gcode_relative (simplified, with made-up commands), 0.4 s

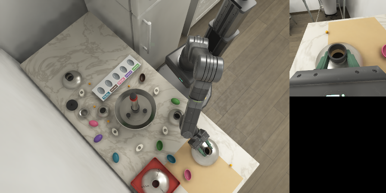R 358 495 49, -10 83 -54, 99 12 0, 46. Camera 672 336 1266, -17 -24 -96, -81 59 0

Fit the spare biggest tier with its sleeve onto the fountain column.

G91 G1 X9.6 Y-22.0 Z70.8 A-0.5 B0.0 C-3.2 S39.3
